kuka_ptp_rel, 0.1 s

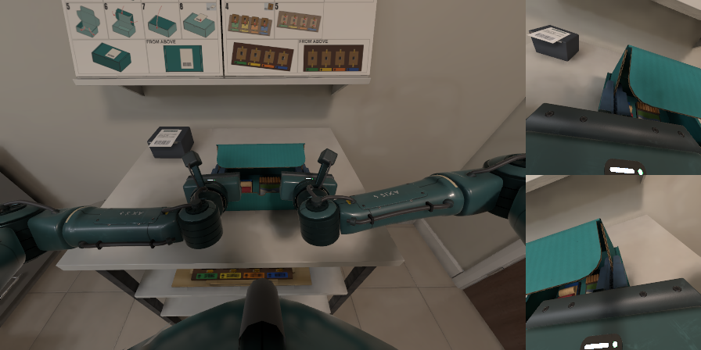R joints 81 34 -104 128 -1 -96 105, 496 -98 114, 96 -3 -27, -5 -100 -4, 2. L joints 63 37 -86 130 -10 -94 90, 494 106 114, 97 4 -26, 5 -100 5, 2. Torso joints 300. Base. Head 0 42. Camera 113 0 434, 74 0 -67, 0 -100 0

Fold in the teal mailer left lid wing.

R: GRIP(36.4)
L: GRIP(0.3)
